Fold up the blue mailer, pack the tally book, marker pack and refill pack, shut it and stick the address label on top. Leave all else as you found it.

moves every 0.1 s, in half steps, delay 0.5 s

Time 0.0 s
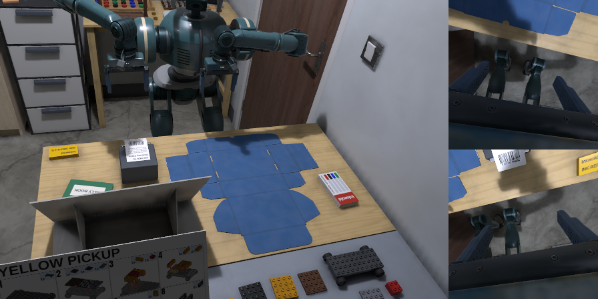C541 R437676516500600500404500472110e380622565 L513686543500600500404500473110e583642569

hold
R500496500 L500496500
R500488500e500488500 L500488500e500488500
R500476500e500474500 L500476500e500474500
R500464500e500462500 L500464500e500462500
R500454500e500458500 L500454500e500456500
R500444500e502452501 L500444500e499452502
R500448500e502454501 L500448500e499454502
R500454500e502456501 L500456500e500456500
R500460500e500458500 L500460500e500458500
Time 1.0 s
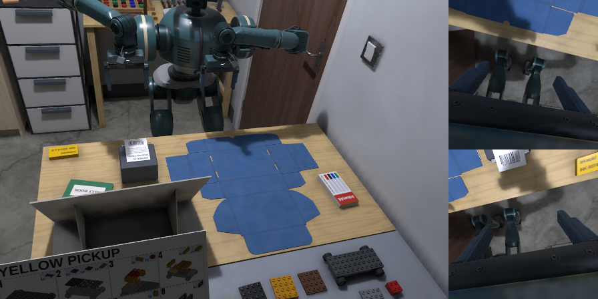C541 R437672516500600499404500472110e380620565 L513682543500600500404500473110e583640569

R500458500e500458500 L500458500e500458500
R500460500e500458500 L500460500e500460500
R500458500e500458500 L500458500e500460500
R500462500e498460499 L500462500e500460500
R500460500e498460499 L500460500e500458500
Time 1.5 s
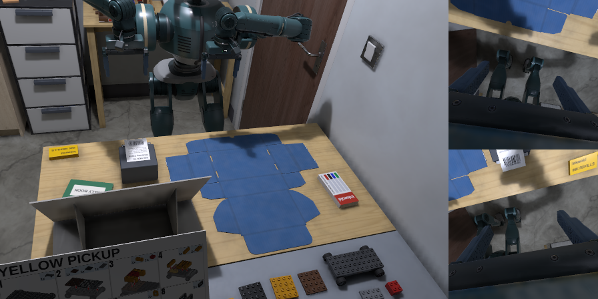C541 R437660516500600500404500472110e381608566 L513670543500600500404500473110e583628570

R500458500e500458500 L500458500e500458500
R500458500e500458500 L500458500e500458500
R500460500e500458500 L500460500e500458500
R500458500e500456500 L500458500e500458500
R500456500e500456500 L500456500e500458500
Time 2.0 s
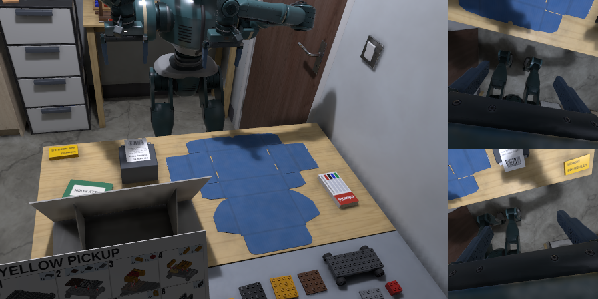C541 R437649516500600500404500472110e380597566 L513659543500600500404500473110e583617570

R500462500e498458499 L500462500e501460498
R500474500e497464497 L500474500e501466498
R500488500 L500488500
hold
hold
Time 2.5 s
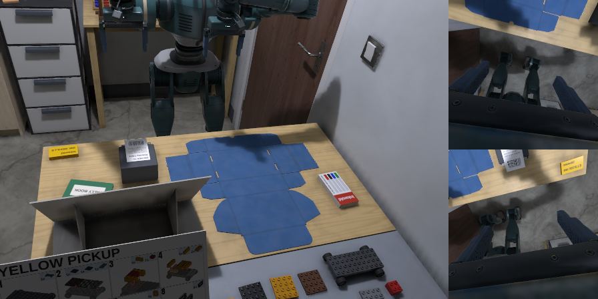C541 R437638516500600500404500472110e380586566 L513648543500600500404500473110e583606570

hold
hold
hold
B506498498
B519495494
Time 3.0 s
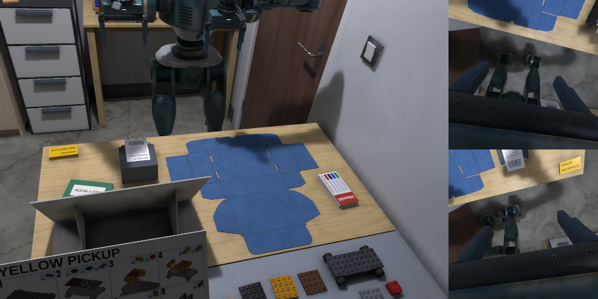C541 R437633516500600500404500472110e380579565 L513643543500600500404500473110e583599569

B534490489
B545487485
B549486484
B544487486
B531491490
B514496495
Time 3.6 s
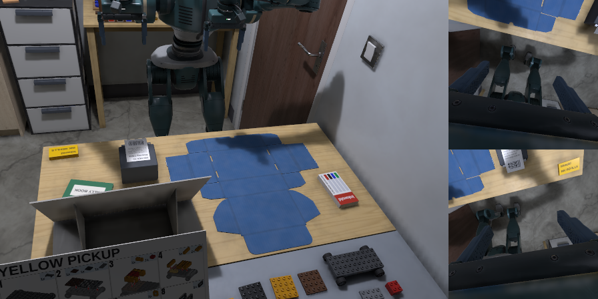C541 R436633514500600499404500473110e380579563 L513643541500600500404500473110e583599566

hold
hold
hold
hold
hold
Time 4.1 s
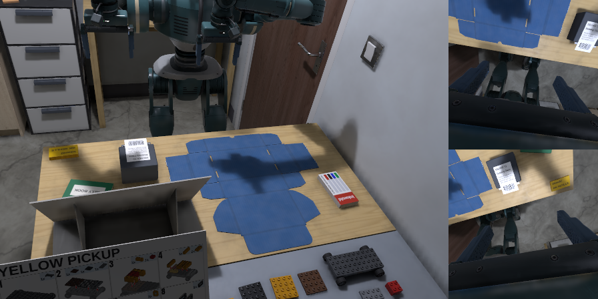C541 R430633492500600500403500477110e377579545 L508643515500600501402500478110e579599538

hold
hold
L498502499
L494504501500500503500
L490506502502500507500
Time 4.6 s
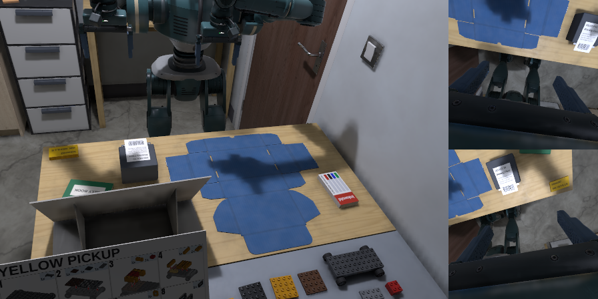C541 R430633492500600500403500478110e376579545 L508643515500600500402500478110e579599537

L485510503502500510500
L478514505504500514500e503512497
L471518507506502518500e504512498
L465520508506502521500e505518497
L460520508507500523500e505524494
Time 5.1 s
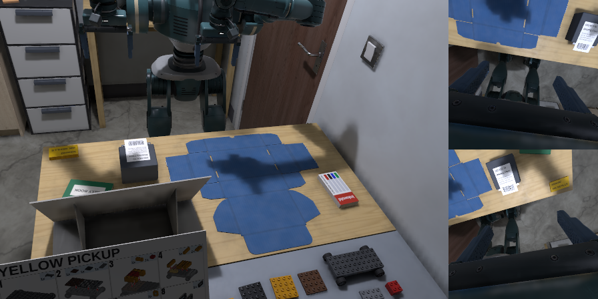C541 R430633492500600500403500478110e376579545 L507644515499600500402499478110e579600537

L454520509508498528500e505526494
L449520512510498532500e511532496
L446518515511498534500e511536496
L441514516512496539500e513538497
L438510516513494541500e510538498
